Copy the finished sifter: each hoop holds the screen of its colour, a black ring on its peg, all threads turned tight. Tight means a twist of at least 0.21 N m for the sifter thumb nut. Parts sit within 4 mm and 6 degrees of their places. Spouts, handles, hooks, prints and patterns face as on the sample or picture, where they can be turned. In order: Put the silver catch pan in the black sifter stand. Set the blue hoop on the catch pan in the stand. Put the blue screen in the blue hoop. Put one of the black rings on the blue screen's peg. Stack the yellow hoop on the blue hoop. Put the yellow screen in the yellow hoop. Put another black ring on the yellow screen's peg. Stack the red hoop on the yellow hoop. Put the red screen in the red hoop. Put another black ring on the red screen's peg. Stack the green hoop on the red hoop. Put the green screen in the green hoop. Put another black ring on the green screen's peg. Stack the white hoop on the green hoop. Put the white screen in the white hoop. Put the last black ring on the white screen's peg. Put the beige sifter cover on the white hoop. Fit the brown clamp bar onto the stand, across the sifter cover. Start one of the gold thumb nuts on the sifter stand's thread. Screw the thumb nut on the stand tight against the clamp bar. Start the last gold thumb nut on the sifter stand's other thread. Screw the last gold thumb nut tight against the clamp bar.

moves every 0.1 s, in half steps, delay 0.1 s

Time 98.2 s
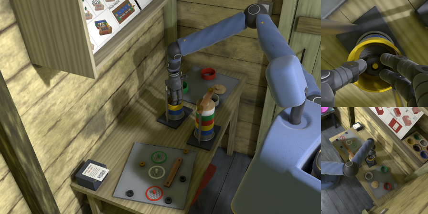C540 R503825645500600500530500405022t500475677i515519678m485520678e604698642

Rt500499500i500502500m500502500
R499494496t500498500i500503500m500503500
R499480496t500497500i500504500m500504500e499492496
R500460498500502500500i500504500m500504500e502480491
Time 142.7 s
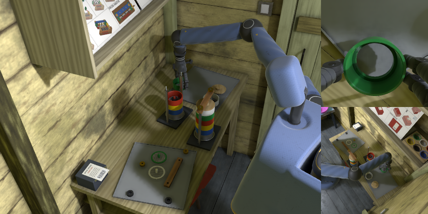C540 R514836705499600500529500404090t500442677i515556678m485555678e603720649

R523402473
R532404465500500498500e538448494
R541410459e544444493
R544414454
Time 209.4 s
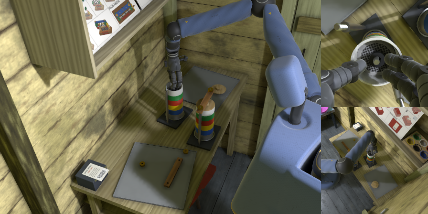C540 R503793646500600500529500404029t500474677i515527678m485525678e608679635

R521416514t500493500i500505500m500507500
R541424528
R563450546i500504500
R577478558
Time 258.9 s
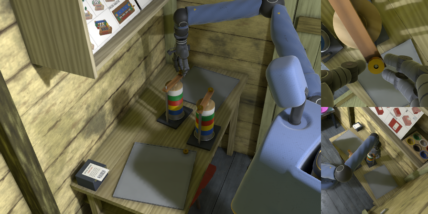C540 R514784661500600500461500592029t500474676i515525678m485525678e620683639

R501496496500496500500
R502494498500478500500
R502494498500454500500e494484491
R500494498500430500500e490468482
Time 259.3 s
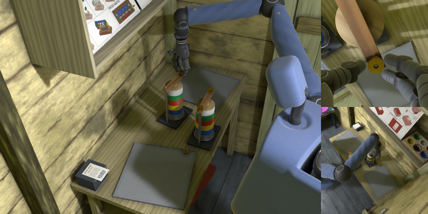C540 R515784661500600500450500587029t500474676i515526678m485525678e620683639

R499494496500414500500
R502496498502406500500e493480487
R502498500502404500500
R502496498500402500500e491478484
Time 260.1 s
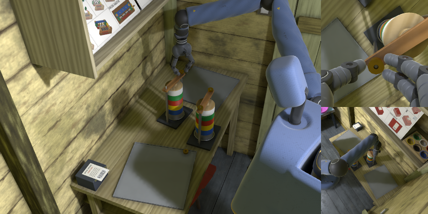C540 R515784661500600500407500463029t500474676i515526678m485525678e618670631

R500498498502402500500
R498496498500402500500e483478479
R497496496500402500500
R497496496500402500500
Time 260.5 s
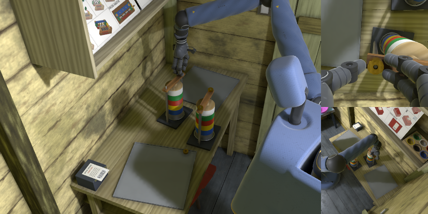C540 R514784662500600500458500409029t500474676i515526678m485525678e615664626

R499496496500404500500
R500498498502406500500e491494494
R499496496502406500500e495504503
R497496496500406500500e497506505
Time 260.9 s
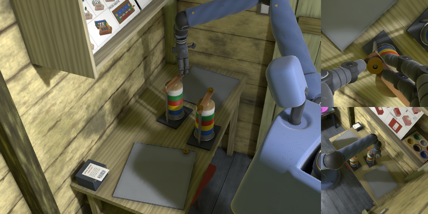C540 R514784661500600500530500405029t500474676i515526678m485525678e613659622

R497496496500406500500e496506503
R499496496500406500500e496506503
R499496494500408500500e496506503
R499496494502408500500e497506505
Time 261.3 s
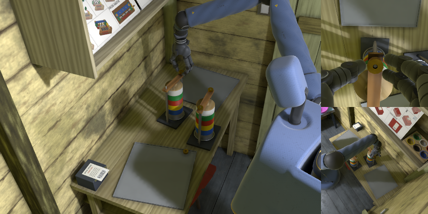C540 R514784661500600500586500449029t500474676i515526678m485525678e613659622

R499498496502406500500e497506505
R501498496500406500500e496506503
R501496496500408500500e496506503
R501496496500406500500e497506505
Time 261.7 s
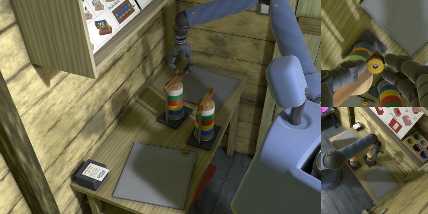C540 R514784661500600500598500519029t500474676i515526678m485525678e613659622

R501496494500406500500e495506505
R501498494500406500500t500503500i500497500m500496500e495506505
R501498496502406500500t500505500i500495500m500495500e495508505
R502498498502408500500m500495500e495508505
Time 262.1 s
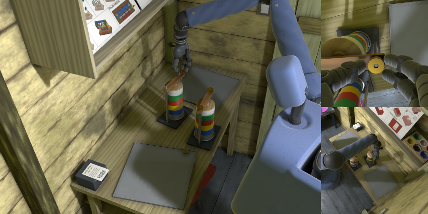C540 R514784661500600500561500579026t500475676i515525678m485524678e613659622

R502498498500418500500t500505500i500495500m500495500e498514511
R501498496500434500500t500499500i500495500m500499500e504524520
Rt500499500i500495500e506536529
R500498498500506500500t500503499i500498499m500497499e507542535
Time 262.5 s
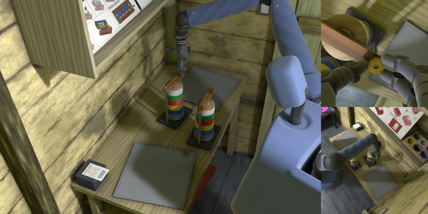C540 R514784661500600500510500600021t500477677i515520679m485521679e615661624

R499498496500536500500t500508498i500497498m500494498e508550539
R499498496500554500500t500511496i500494497m500492497
R499498496500564500500t500509497
R499498496500566500500t500509497
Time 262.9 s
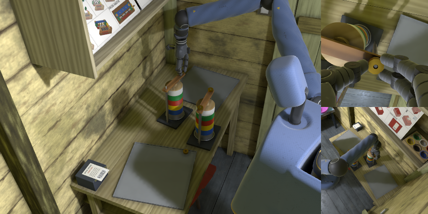C540 R514784661500600500538500592017t500479676i515519677m485519678e618669631

R500496498500566500500
R500496498500566500500
R502496498500566500500
R502496498500564500500
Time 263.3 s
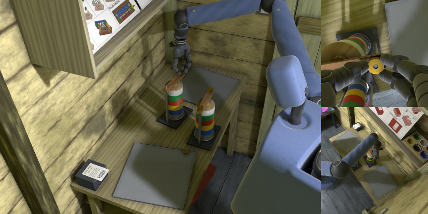C540 R514784661500600500579500561017t500479676i515519677m485519678e619674634

R500496498500564500500e495510505
R500496498500566500500
R502496498500566500500e495514507
R502498498500566500500
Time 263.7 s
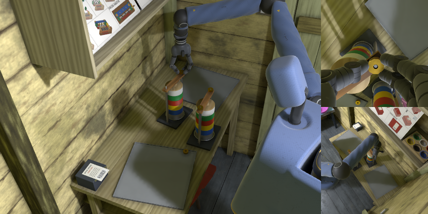C540 R514784661500600500599500515017t500479677i515519677m485518678e619676636

R502496498500566500500
R502496498500564500500
R502496498500564500500e496516509
R502496498500564500500e493498497
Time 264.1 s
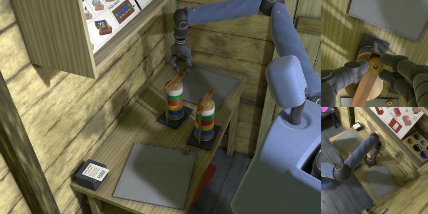C540 R514784661500600500594500465017t500479677i515519677m485518678e620680638

R502496498500566500500e493492493
R502496498500566500500
R504496497500564500500
R504496497500566500500e494500499
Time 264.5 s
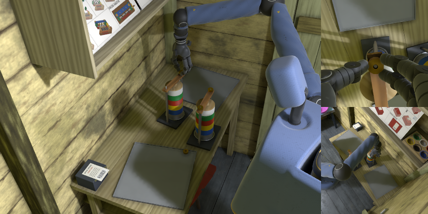C540 R514784662500600500565500424017t500479677i515519677m485518678e619680637

R503496495500566500500e492488491
R501496496500564500500
R504496497500564500500
R504496497500566500500e497510507
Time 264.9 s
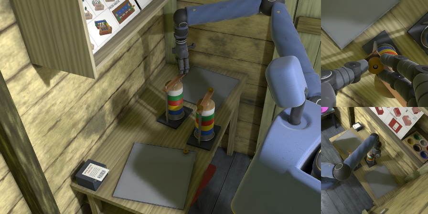C540 R514784662500600500520500402017t500479677i515518677m485518677e620679637

R503496495500566500500e494500501
R503496495500564500500e494502499
R503496495500564500500e493492493
R503496495500566500500
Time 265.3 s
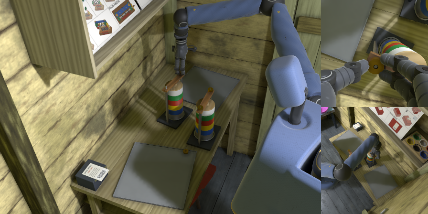C540 R514784662500600500470500405017t500479676i515519677m485519678e620680638

R503496495500566500500e497510505
R503496495500564500500t500510496i500496499e496508503
R503496493500564500500e493494495
R501496494500566500500e495496497
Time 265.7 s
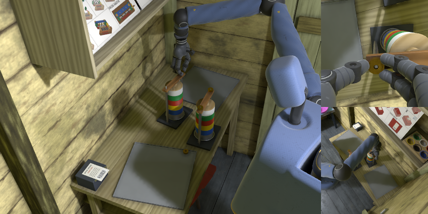C540 R515784662500600500427500431017t500480676i515519678m485519678e620680637

R501496494500566500500
R501496494500566500500
R501496494500564500500e496502501
R501496494500564500500e494488493
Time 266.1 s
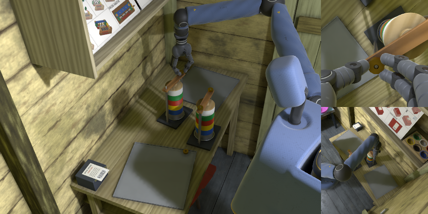C540 R515784661500600500403500476017t500480676i515519678m485519678e620681638

R501496494500564500500
R499496494500566500500e500516508
R499496494500566500500e496500499
R499496494500564500500e494492493
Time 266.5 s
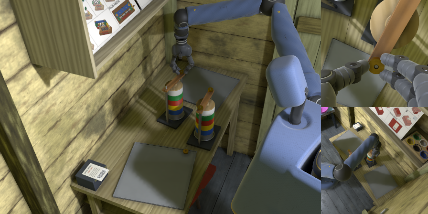C540 R515784661500600500403500526017t500480676i515520678m485519678e620680638

R499496494500564500500
R499494496500566500500e500516508
R499496496500566500500
R499496496500564500500t500508497
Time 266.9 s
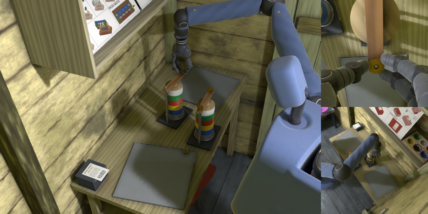C540 R515784661500600500428501569017t500480676i515520678m485519678e620680637

R499496496500556500500t500504498i500497499m500497499e500516508
R499496496500544500500t500499500i500501500m500501500
R499496496500526500500t500498500i500502500m500502500
R501496496500510500500t500497500i500503500m500503500
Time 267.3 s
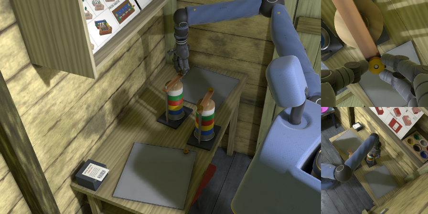C540 R514784660500600499459501591019t500479676i515520678m485520678e620682639

Rt500497500i500504500m500504500
Rt500497500
R500496498i500503500
R500496498500484500500
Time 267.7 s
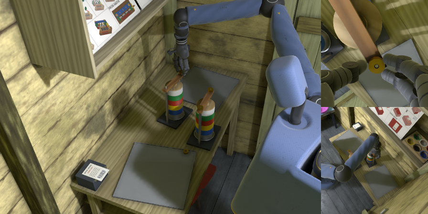C540 R515784660500600499462501592026t500475676i515524678m485524678e620683639

R500494498500462500500t500499500i500501500m500501500
R500494498502440500500t500499500e493474485
R500494498502420500500t500499500e492466479
R501494496500408500500
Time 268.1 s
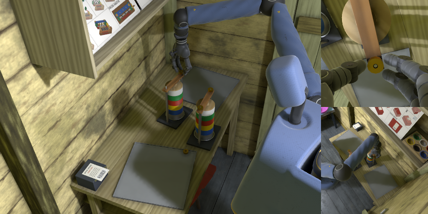C540 R514784661500600500432500573029t500474676i515525678m485525678e620680638

R502496498500404500500e493480487
R502498500500402500500
R502496500500402500500e489478484
R500496498500402500500
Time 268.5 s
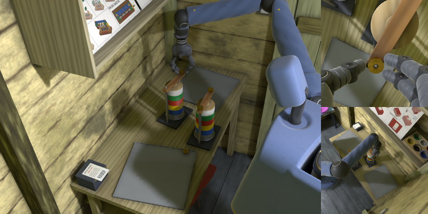C540 R515784661500600500400500508029t500474676i515525678m485525678e619674634

R498496498502402500500e486478482
R498496498502402500500
R500496498500402500500e486478480
R500498498500402500500
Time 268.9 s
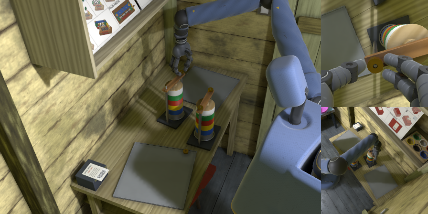C540 R515784661501600500422500437029t500474676i515525678m485525678e617668629

R500496498500402500500e483476479
R500496498502402500500
R499496496502402500500
R499498496500404500500e490494492
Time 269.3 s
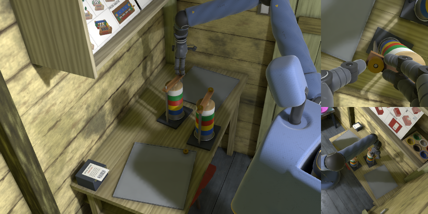C540 R514784662500600500487500401029t500474676i515525678m485525678e614661624

R497496496500406500500e496504501
R500496498500408500500e496506503
R499496496500408500500e496506503
R497496495502406500500e495506503
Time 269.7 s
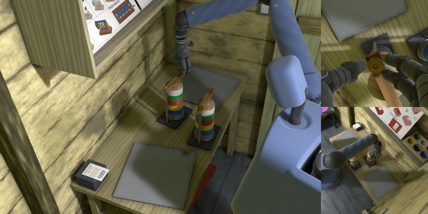C540 R514784662500600500556500417029t500474676i515525678m485525678e613659622

R499498494502406500500e495506503
R499498494500406500500e497506505
R499496496500408500500e497506505
R499496496500406500500e497506505
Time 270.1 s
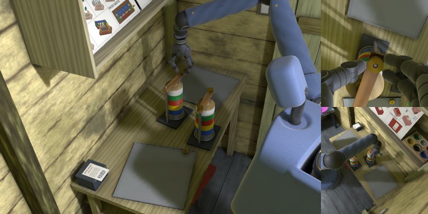C540 R514784661500600500597500476029t500474676i515525678m485525678e613659622

R501496496500406500500e496506503
R501496494500406500500e496506503
R501498494502408500500e495506505
R501498496502406500500e495506505
